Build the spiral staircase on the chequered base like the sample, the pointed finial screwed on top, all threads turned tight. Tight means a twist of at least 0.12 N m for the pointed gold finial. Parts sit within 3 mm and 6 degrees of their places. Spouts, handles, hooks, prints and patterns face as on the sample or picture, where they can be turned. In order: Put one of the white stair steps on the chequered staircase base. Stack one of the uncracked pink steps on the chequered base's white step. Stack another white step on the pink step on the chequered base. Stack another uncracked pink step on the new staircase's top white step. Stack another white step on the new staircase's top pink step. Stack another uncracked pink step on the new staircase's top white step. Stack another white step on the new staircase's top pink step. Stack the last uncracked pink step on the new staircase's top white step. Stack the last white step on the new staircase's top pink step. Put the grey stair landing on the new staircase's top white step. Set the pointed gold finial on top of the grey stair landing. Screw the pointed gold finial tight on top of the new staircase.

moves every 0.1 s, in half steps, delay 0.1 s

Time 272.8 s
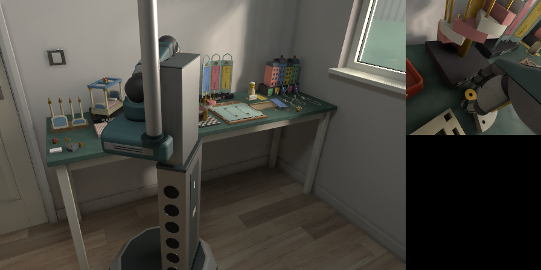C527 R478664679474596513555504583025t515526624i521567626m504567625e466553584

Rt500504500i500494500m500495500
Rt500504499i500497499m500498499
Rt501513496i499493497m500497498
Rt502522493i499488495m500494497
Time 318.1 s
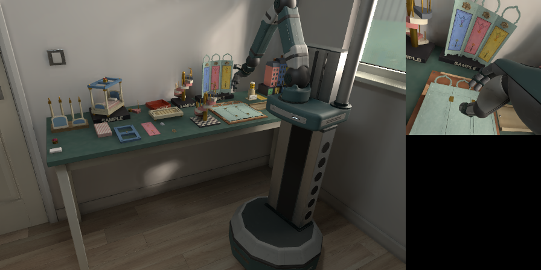C527 R558629675472596498491500600040t515519624i521574625m504574625e600505604

R560536527499514498500
R547526520500512500500
R534518513502508499500
R519510506
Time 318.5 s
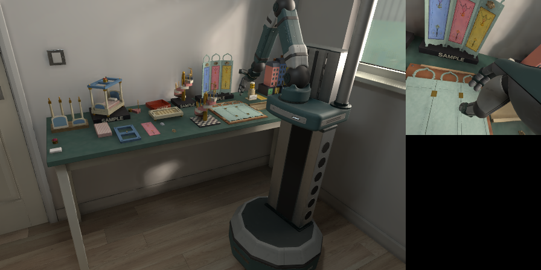C527 R570636680472596500501500600040t515519624i521574625m504574625e601509612

hold
hold
hold
B500500497
B500500490
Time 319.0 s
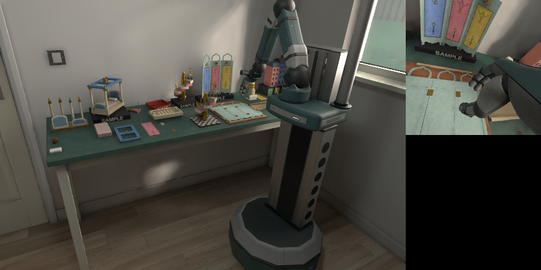C527 R571637681472596501502500600040t515519624i521574625m504574625e602510613

B500500479
R501500502 B500500468
B501500458
B501500450
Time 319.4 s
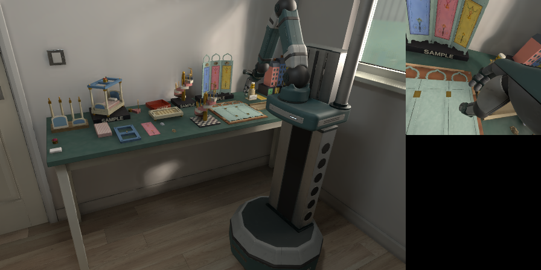C527 R579637685473596503509500600040t515519624i521574625m504574625e604510615

B501500442
R502500499 B500500435
B500500430
B501500426
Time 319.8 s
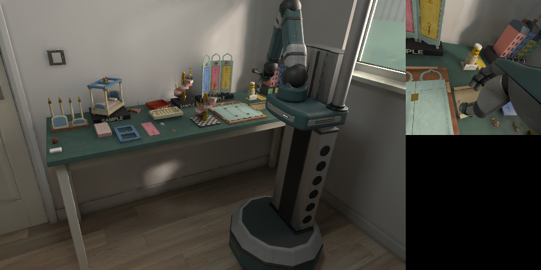C527 R600637692474596508528500596040t515519624i521574625m504574625e611510618

B501500423
R500500500 B501500422
B501500423
B501500425
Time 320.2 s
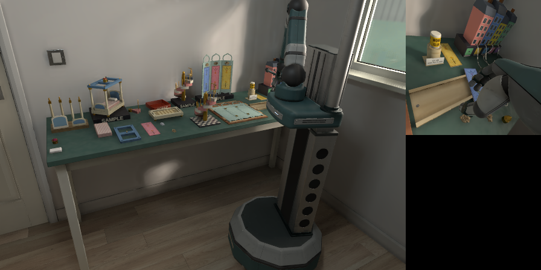C527 R627637696476596514549500587040t515519624i521574625m504574625e620510621

B501500428
B500500433
B500500439
B501500448
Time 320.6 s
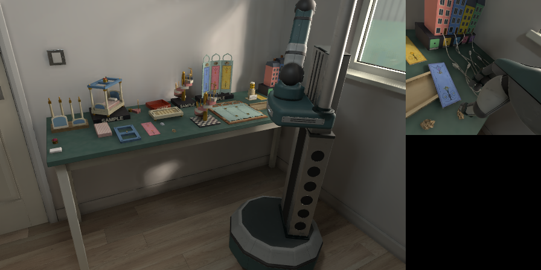C527 R653637693480596519567500574040t515519624i521574625m504574625e630510622

B501500456
R497498501 B500500465
B500500475
B500500487
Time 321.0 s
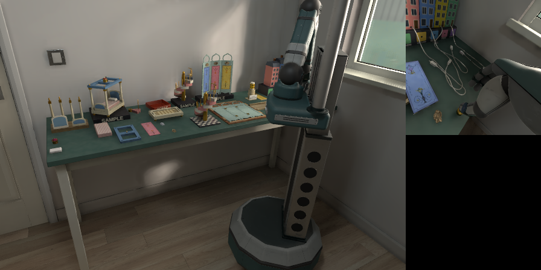C527 R667637690482596521576500565040t515519624i521574625m504574625e636510621

R498500500
hold
hold
R500516500
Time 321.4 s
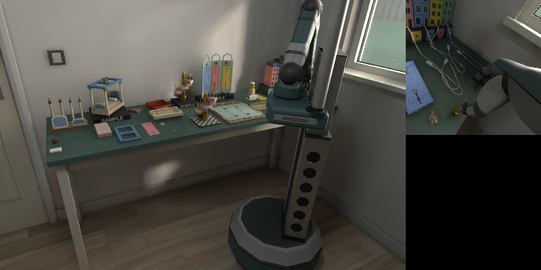C527 R668637689482596521577500564040t515519624i521574625m504574625e637510621

R500532500
R502542500
R502548498
R502556498
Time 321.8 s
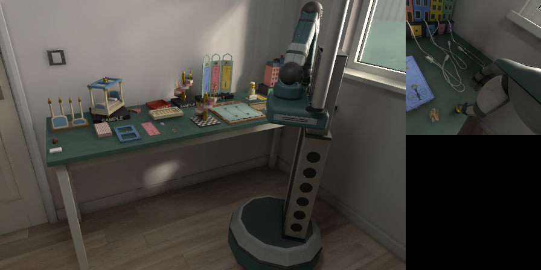C527 R668644689482596521577500564040t515519624i521574625m504574625e640513625

R502560500
R502558498500502500500
R502550498
R502540500
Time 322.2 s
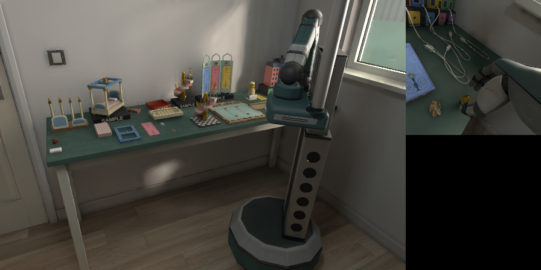C527 R669657689482596521577500564040t515519624i521574625m504574625e645522634

R500534500500500500500
R500526500
R500518498
R500508498
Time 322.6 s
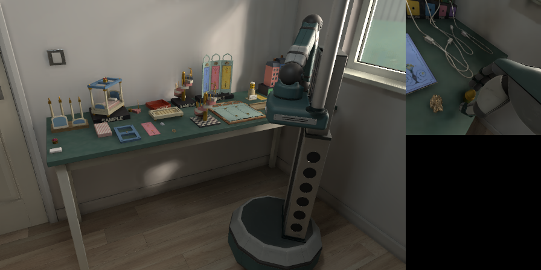C527 R669664689482596521577500564040t515519624i521574625m504574625e648528639

hold
hold
Rt500505500i500495500m500495500
hold
Ri500495500m500495500
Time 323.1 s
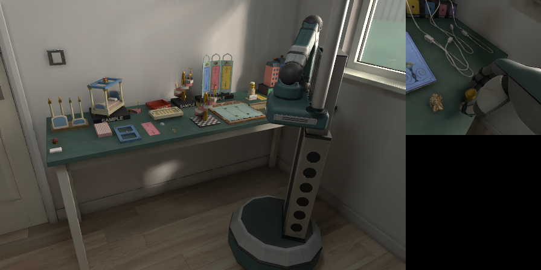C527 R669665689482596521577500564035t515521624i521572625m504572625e648529639

Rt500504500i500495500m500495500
Rt500503500i500495500m500495500
Rt500503500i500495500m500495500
Rt500504500i500495500m500495500
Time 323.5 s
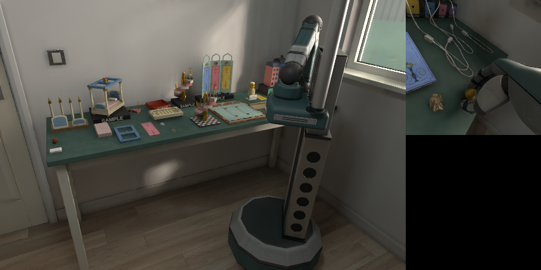C527 R669665689482596521577500564025t516526624i521565625m504566625e648529639

Ri500495500m500495500
Rt500504500i500495500m500495500
Rt499501500i500495500m500495500
Ri500499500m500499500
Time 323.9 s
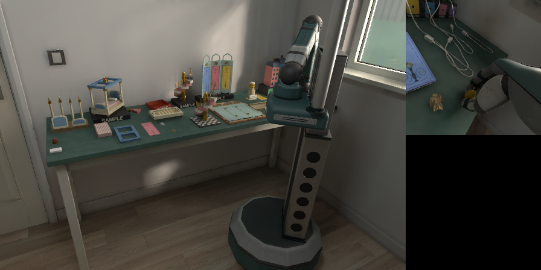C527 R669665689482596521577500564017t516528625i521561626m504560626e648529639

Rt500508498i500496498m500499499
Rt501515496i500493497m500498498
Rt502517495i499491497m500496498
Ri499491497m500495498
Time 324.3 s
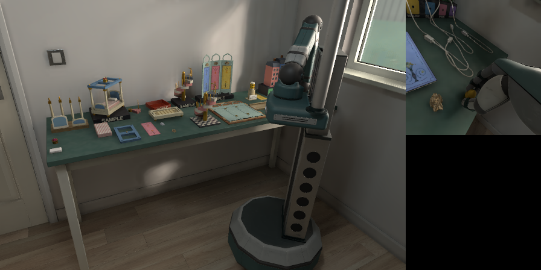C527 R669665689482596521577500564015t515530624i521560625m504560625e648529639

Ri499490497m500494498
Rt501514496
Rt500509498i500493498m500495499
hold
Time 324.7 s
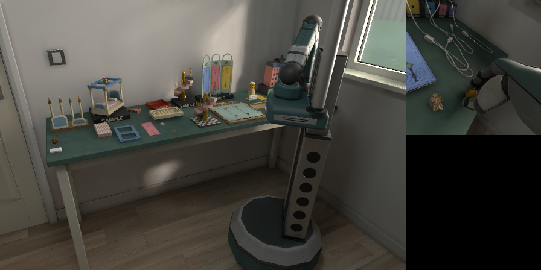C527 R669665689482596521577500564014t516531624i521559625m504560625e648529639

R500494500m501496498
R500482500t501511497
R498466502
R495452503500498500500
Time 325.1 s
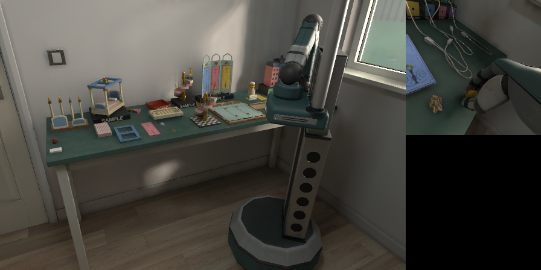C527 R669662689482596521577500564015t515530624i522559625m504560625e647528638

R477446509500494500500
R452450520500488500500
R430458527500482500500
R413466531500478500500
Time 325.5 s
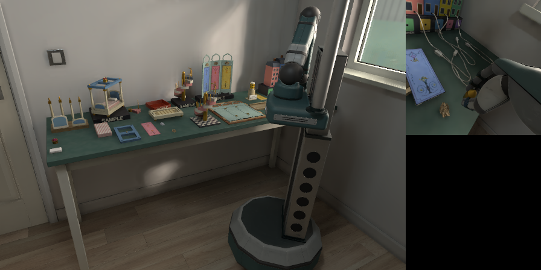C527 R662651692481596520573500569015t516530624i522559625m504560625e641519633

R405468529500476500500t501512496i499492497m500495498
R400470526500476502500t501514496i499491497
R399470522500476502500t501515496m500494498
R397470517500476502500i499491497
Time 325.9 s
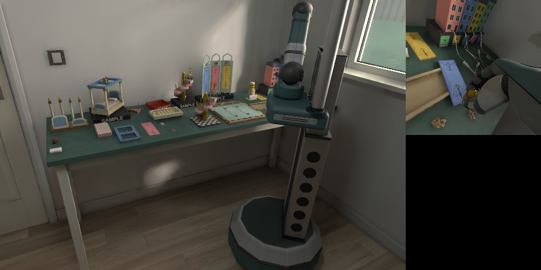C527 R641644697478596516559500580014t516530624i521559625m504560625e630514631

R396470513500476502500
R395470509502476500500
R394470504502476500500
R394470498500476502500
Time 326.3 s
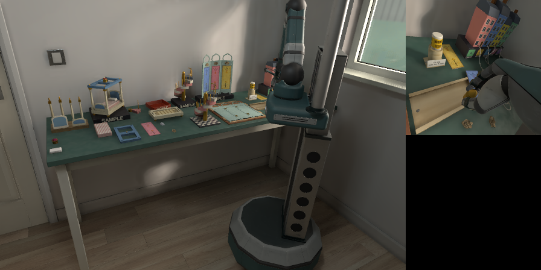C527 R620637699476596512544499590014t516530624i521559625m504560625e620510627

R395470494500476502500
R396470488500476502500
R397470484500476500500
R398470481500476500500
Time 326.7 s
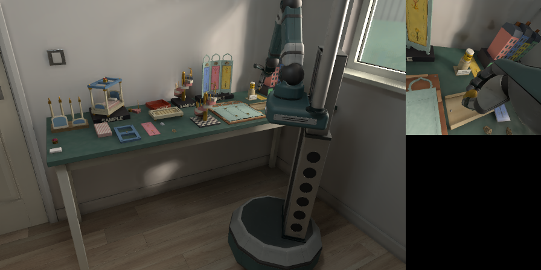C527 R598631697474596507527500596014t516530624i521559625m504560625e612506621

R397470474500476502500
R398468470500476502500
R401468465500476500500
R402468461500474500500
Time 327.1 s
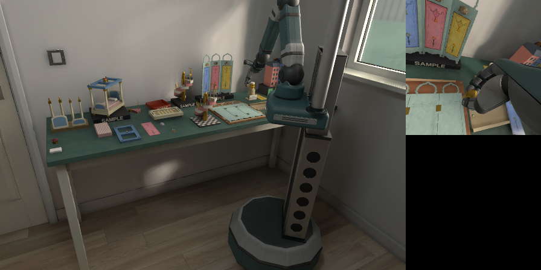C527 R577624692473596502508500600014t516530624i521559625m504560625e606503614

R404470455500476502500
R404470451500476502500
R407468448500476502500
R411468442500474500500
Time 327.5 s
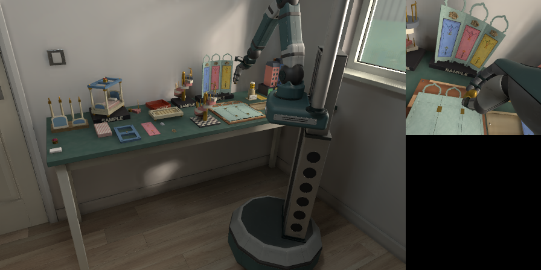C527 R557617682473596497490500599014t516530624i521559625m504560626e602500605

R413470439500474500500
R416470436500476502500
R420468430500476502500
R424468427498476502500
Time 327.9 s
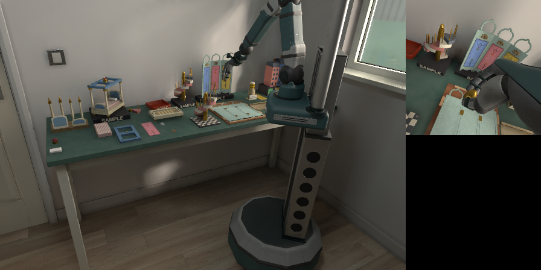C527 R540611669474596493471500596014t516530624i521559625m504560626e602498598

R427468424498476500500
R430468420500474500500
R434476419500474502500
R439488418500476502500
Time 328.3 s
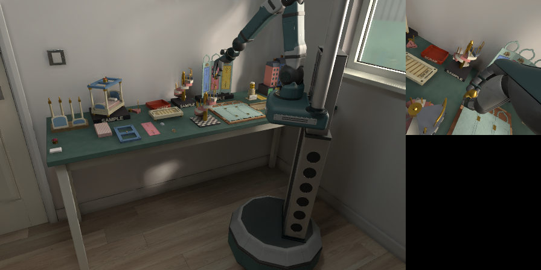C527 R525604652476596488453500588014t516530624i521559625m504560626e603497591

R448502422498478502500
R460516433498482500500
R469522448500486500500
R478518462500490502500
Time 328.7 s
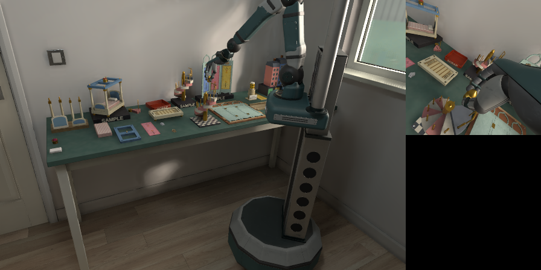C527 R516605637479596484440500580014t516530624i521559625m504560626e602497588

R485512474500494502500t501512496i500492497
Rt501510498i500494498m500495498
hold
hold
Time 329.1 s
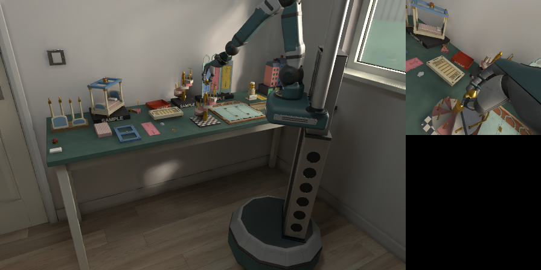C527 R513608633478596483437499578015t516530624i521559625m504560625e600497589

R500500498t501511497
hold
R500502500
R498512502500498498500
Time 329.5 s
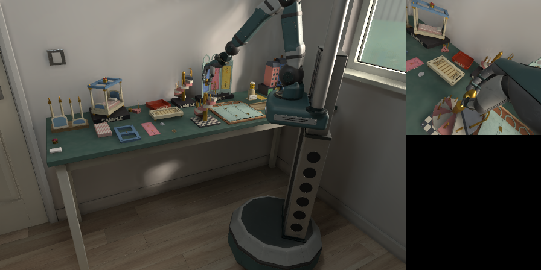C527 R513608633478596483437500578014t516530625i521559625m504560625e600497589

R498522502501494496500
R496524501503494497500
R498520502503496497500
R500510502
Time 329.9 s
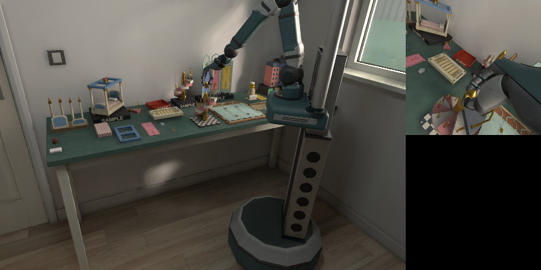C527 R513612633481597484435500576014t516530624i521559625m504560625e597498591

hold
R500500500500500500500
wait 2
R500504500
R500508500
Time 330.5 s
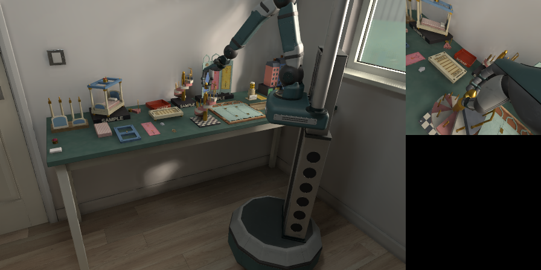C527 R513613633482597484434500575014t516530624i521559625m504560625e596498592

R500510500
R500510500
R500510500
R500510500
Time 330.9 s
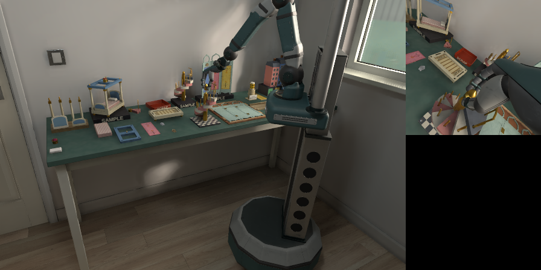C527 R513615633482597484434500575014t516530624i521559625m504560625e594499592

R500510500
R500510500
R500510500
R500510500
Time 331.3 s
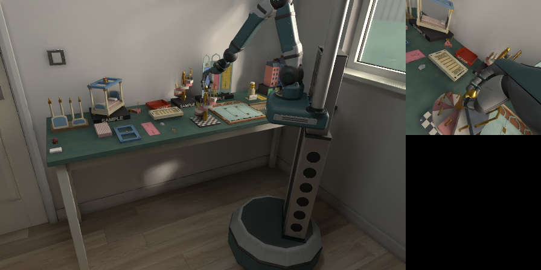C527 R513618633482597484434500575014t516530624i521559625m504560625e592499593

R500510500
R500508500
R500504500
Rt500511497m501494497
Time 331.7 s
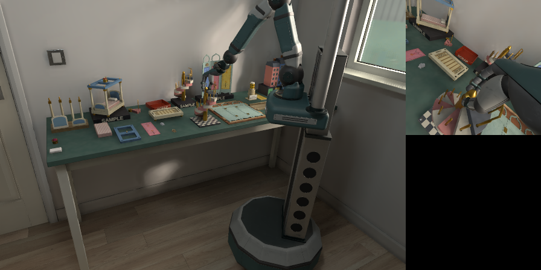C527 R513619633482597484434500575014t516530624i521559625m504560625e591500594

Rt500512496i499493498
hold
Rt500509497i499495498m500496498
Rt500503499i500498499m500498499
R500502500500498500500t500499500i500501500m500501500
Rt500497500i501503500m500503500
Rt500495500i500505500m500505500
R500500498500498500500t500489500i500514500m500514500
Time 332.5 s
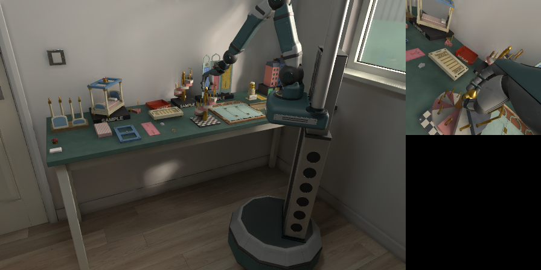C527 R513620633482597484434500575018t515528624i521561625m504561625e590500595

R500500500502498498500t500493500i500512500m500511500
R500500500502498498500i500508500
R498500500502496498500i500502500
R498500500505492495500
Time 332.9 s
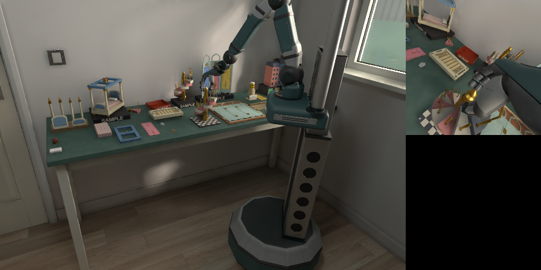C527 R513620633483597485433500574038t515520624i521573625m504573625e590500595

R500500500508486494500t500501500
R498502498510482490500
R498502498513478489500
R498502498515476489500
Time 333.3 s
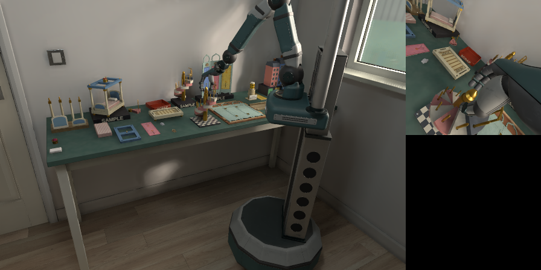C527 R513620633489599489426499567038t515520624i521573625m504574625e590500595

R498502498514476491500
R498502498512480491500
R500502500508484492500
R500500500505492495500
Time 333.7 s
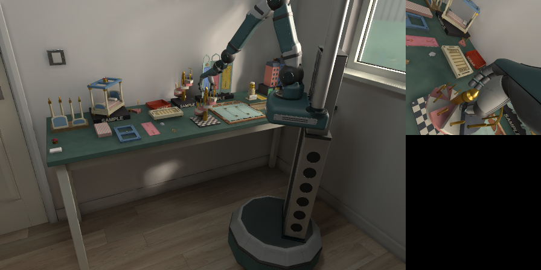C527 R513621633498600498415499553038t515521624i521573625m504574625e589500595

hold
R500500500500500500500
hold
R498500502
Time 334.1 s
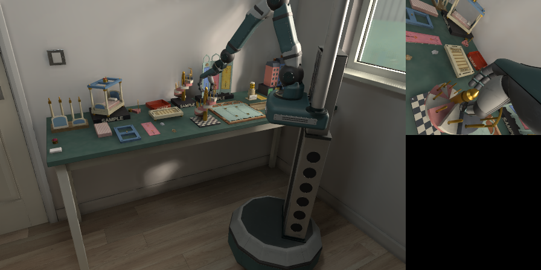C527 R513621633500600500413500549038t515521624i521573625m504574625e589500595

R488500508
R478500514
R478500505500498500500
R479500495500496500500
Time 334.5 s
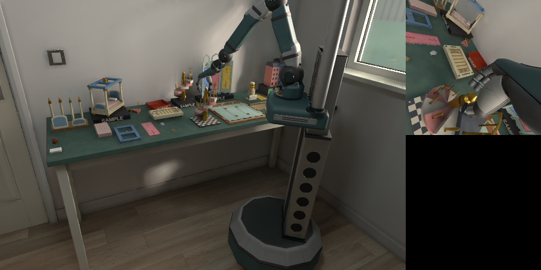C527 R510621635500600500413501549041t515517624i521573625m504574625e587501596

R470500495500496500500
R463500500500496502500t501508500
R472500487502494502500t500511499
R493500470500492500500t497512499
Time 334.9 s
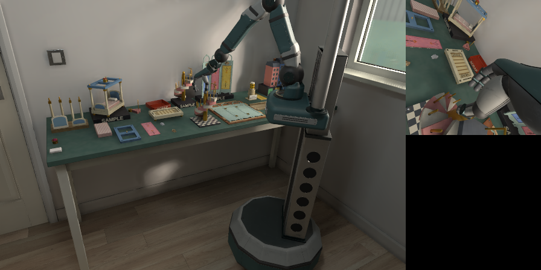C527 R504621634500600500412500547042t517516625i521573625m504574625e584503596

R525498473500498500500t498505499
R545498490500504502500t499499500
R546500515500508500500t500497500
R532500530500510500500
